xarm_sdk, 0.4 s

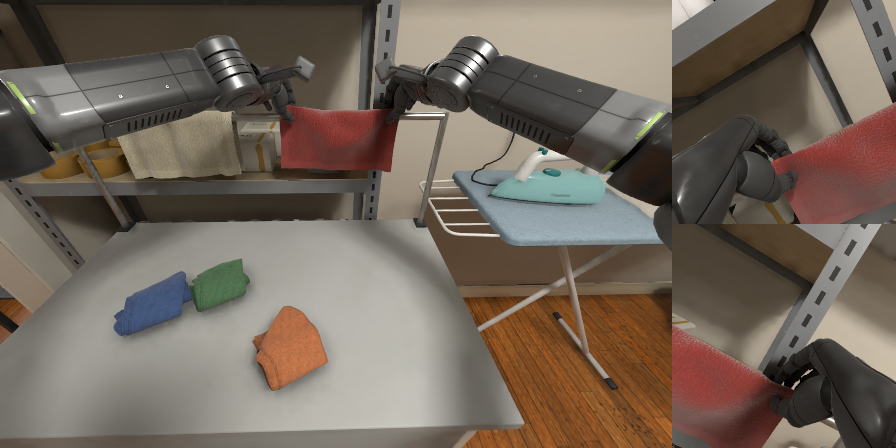R 778 -118 1132, 56 21 -80, 82 2 58, 16, tips 15 32 124, 21 62 126, 4 64 127, -13 63 123, -27 57 109. L 772 99 1133, 57 -18 -80, -82 -1 -58, 14, tips 15 -34 124, 21 -62 126, 4 -64 126, -13 -60 121, -28 -57 109. Base. Head 0 27. Camera 172 0 1278, 80 0 -60, 0 -100 0
right.set_servo_cartesian([778.3, -117.9, 1131.8, 144.1, -9.0, 97.9])
right.set_gripper_position(140)
right.move_thumb(14.9, 32.2, 124.4)
right.move_index(21.0, 61.9, 126.4)
right.move_middle(3.9, 64.2, 127.2)
right.move_ring(-13.4, 63.1, 123.0)
right.move_little(-26.9, 57.4, 109.3)
left.set_servo_cartesian([771.7, 99.0, 1132.7, -144.2, -9.0, -95.4])
left.set_gripper_position(123)
left.move_thumb(15.5, -33.7, 124.2)
left.move_index(20.6, -61.5, 125.5)
left.move_middle(4.2, -63.7, 126.0)
left.move_ring(-12.8, -60.3, 121.4)
left.move_little(-27.9, -57.2, 108.8)
base.move(0.0, 0.0, 0.0)
head.move(-0.1, 27.0)

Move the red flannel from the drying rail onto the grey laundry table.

right.set_servo_cartesian([775.3, -117.4, 1131.4, 144.5, -9.1, 97.7])
right.set_gripper_position(0)
right.move_thumb(15.4, 40.1, 122.3)
right.move_index(20.6, 54.4, 124.2)
right.move_middle(4.5, 56.7, 124.8)
right.move_ring(-12.3, 58.6, 121.2)
right.move_little(-27.0, 57.2, 109.3)
left.set_servo_cartesian([770.3, 98.5, 1133.1, -144.4, -8.9, -95.3])
left.set_gripper_position(0)
left.move_thumb(15.9, -40.6, 122.3)
left.move_index(20.4, -56.5, 124.1)
left.move_middle(3.7, -59.3, 124.8)
left.move_ring(-12.7, -59.8, 121.2)
left.move_little(-27.8, -57.3, 108.6)
base.move(-0.1, 0.0, 0.0)
